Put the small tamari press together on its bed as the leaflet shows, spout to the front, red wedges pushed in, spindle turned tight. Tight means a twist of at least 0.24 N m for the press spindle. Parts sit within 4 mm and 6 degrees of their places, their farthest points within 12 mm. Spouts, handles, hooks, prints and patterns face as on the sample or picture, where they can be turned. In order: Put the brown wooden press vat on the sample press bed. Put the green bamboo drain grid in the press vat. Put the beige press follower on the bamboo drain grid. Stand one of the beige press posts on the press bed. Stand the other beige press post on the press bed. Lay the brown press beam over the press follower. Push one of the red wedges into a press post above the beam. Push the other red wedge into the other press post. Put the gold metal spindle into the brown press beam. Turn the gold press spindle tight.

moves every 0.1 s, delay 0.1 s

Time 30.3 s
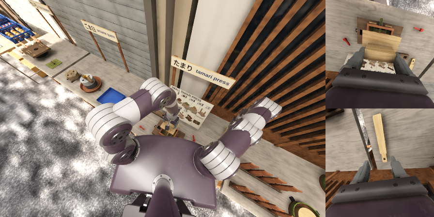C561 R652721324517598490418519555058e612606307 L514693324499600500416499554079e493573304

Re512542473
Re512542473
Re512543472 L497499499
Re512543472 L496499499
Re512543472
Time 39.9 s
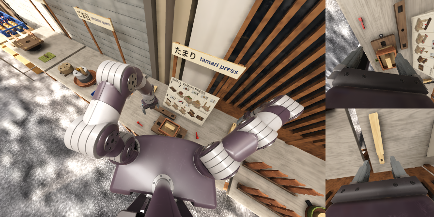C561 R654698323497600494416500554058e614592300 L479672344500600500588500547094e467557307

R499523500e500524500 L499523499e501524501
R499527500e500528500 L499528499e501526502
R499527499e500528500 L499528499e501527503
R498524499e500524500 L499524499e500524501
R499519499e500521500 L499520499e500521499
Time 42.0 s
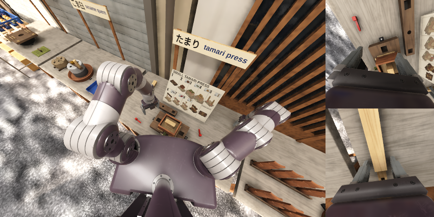C561 R654712323495600493416500554058e616605300 L479673344500600500588500547094e467558306

hold
hold
R499499500500500500460
R499499500500500500460
R499498499500500500460
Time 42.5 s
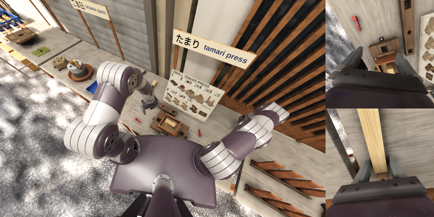C561 R654713323495600493416500554033e616606300 L479673344500600500588500547094e467558306

R498498499500500500490
R499499499500500499490
R499499499500500499490
R499498499500500500500
hold
hold
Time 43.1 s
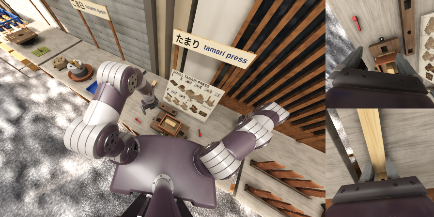C561 R654713323496600493416500554033e616605300 L479673344500600500588500547094e467558306

hold
hold
R499494500 L491502505501500500464
R498488500 L482505512
R495478500 L468510521501500500500
R489471501501499499500 L457514529502501500500
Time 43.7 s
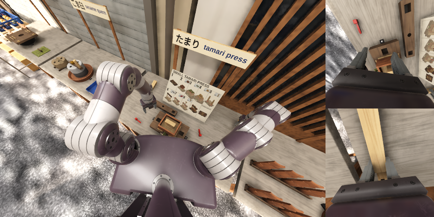C561 R653710323496600493416500554033e615600301 L474674348500600501588499547058e463560311

R478467505503497497500 L449516535503501501500
R466466507505495495500 L446517537504500502500
R456466510507493492500 L446517537506500502500
R451466511509492491500 L446517537507500503500
R449466512511492491500 L445517538507500504500
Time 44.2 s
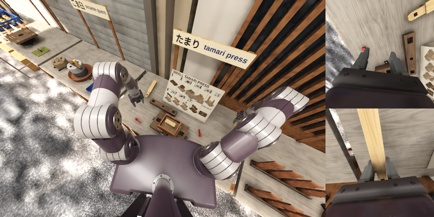C561 R638693327507600503412505547033e603574302 L448683367499600507589498546058e450572323

R450467512512493491500 L447516537507501504500
R457471512511494492500 L454513532507501504500
R463476511510494494500 L462511526507500504500
R466480509509495494500 L467510523506500504500
R467481509510495494500 L473510519505500504500
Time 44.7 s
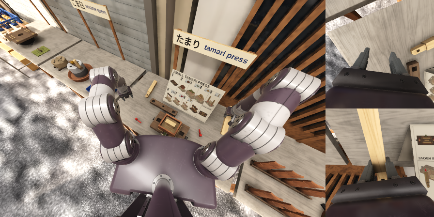C561 R616677334521595524408511538033e585558300 L424691384494598518589498545058e439584330

R468480509511494495500 L478510516504500503500
R468479509512494496500 L481510513504500503500
R464479512514493497500 L485510510504500502500
R457477518517491497500 L491508506
R451479525520489498500 L497505502501500501500
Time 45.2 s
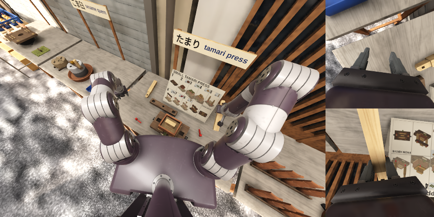C561 R598667340526584547405512530033e572551297 L413697392490597524589499545058e435592333

R448485531521488500500 L500502500
R448490536522487502500
R451493537521487503500
R458496531518489503500
R469497522514492502500
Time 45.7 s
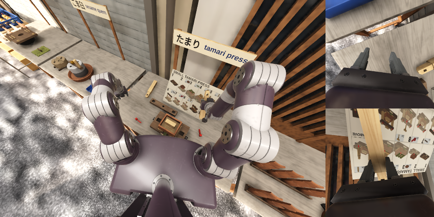C561 R571661358513560579401504513033e561558305 L413698393489596524589499545058e435593333

R482497512509495502500
R493498505504497501500
hold
hold
hold
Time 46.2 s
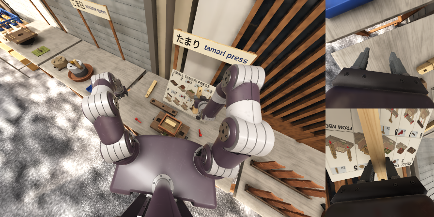C561 R565660364507552585400502507033e560562308 L413698393489596524589499545058e435593333

hold
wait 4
R502499498 L501498499
L502498499
hold
hold
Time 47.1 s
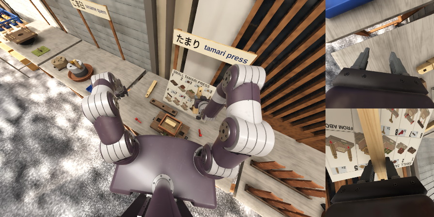C561 R565660363506552585400502507033e560562308 L413698393489596524589499545058e435592333

hold
B499501498
B497505491
R500499499 B494512481
B490519470
B487525460
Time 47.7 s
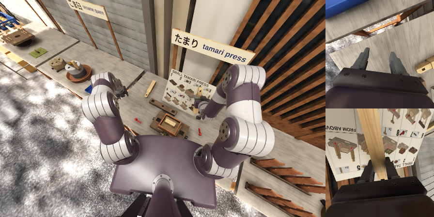C561 R564660363506552585400501507033e558562306 L413698392489596524589499545058e434592333

B484531451
B482536443
B480540435
B479544429
B478547425
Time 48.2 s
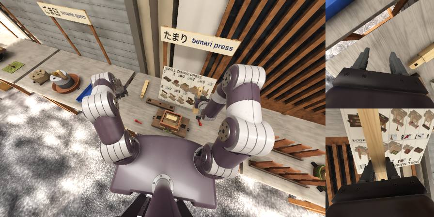C561 R565660363506552585400502506033e559562305 L413698393489596524589499545058e434592334

B477549423
B477550421
B477550420
B477548422
B477546426
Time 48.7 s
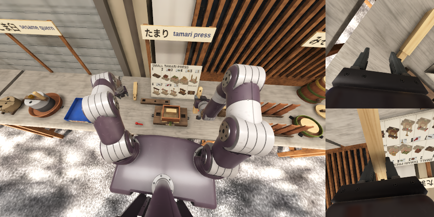C561 R565660364506552585400502506033e559562306 L413698393489596524589499545058e435593335

B479544430
B481540436
B483535443
B485530451
B487524460
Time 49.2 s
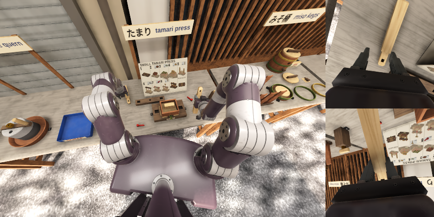C561 R565660364507552585400502507033e560562307 L414698393489597524589499545058e436593334

B490518471
B494512482
B498505492
hold
hold
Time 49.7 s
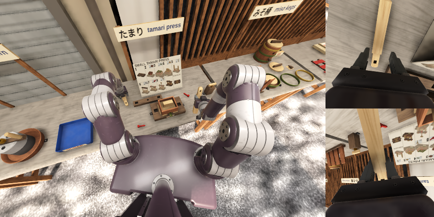C561 R565660364507552585400502507033e561562308 L414698393489596524589499545058e436593334

hold
hold
hold
hold
hold
